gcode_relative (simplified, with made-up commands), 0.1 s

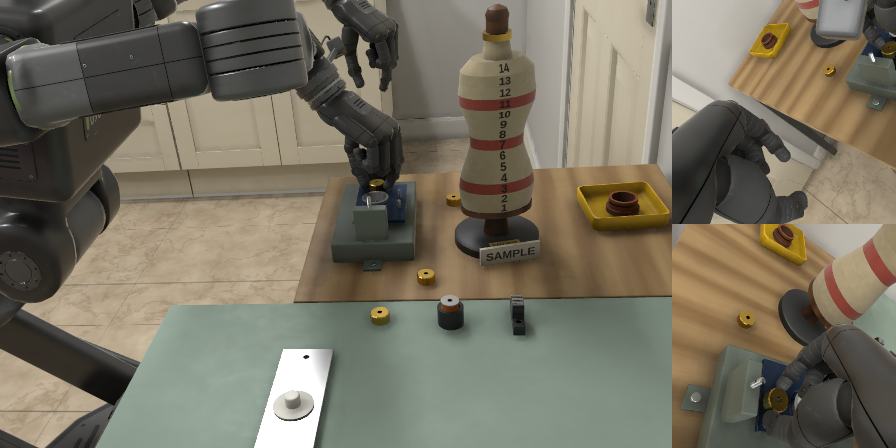R 465 35 58, 0 -1 -100, 95 -32 0, 11, tips 15 28 125, 15 64 126, 7 44 74, -10 40 66, -22 39 60. L 450 246 138, 0 0 -100, -86 51 0, 18, tips 15 -24 125, 16 -70 126, 6 -44 74, -10 -41 66, -22 -39 60. Base. Camera 559 -919 518, -15 86 -48, 99 11 -10

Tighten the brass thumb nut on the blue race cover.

T1 G91 G1 X-0.1 Y-0.8 Z-0.3 A-0.1 B0.0 C-8.0 S0.0
T1 M100 (thumb) 1.4 7.8 -2.4
T1 M100 (index) 1.3 -8.1 -2.8
T1 M100 (middle) 0.0 -0.1 -3.2
T1 M100 (ring) 0.0 -0.3 -2.9
T1 M100 (little) 0.8 0.0 -2.1
T2 G91 G1 X0.0 Y0.0 Z0.0 A0.0 B0.0 C0.0 S17.9
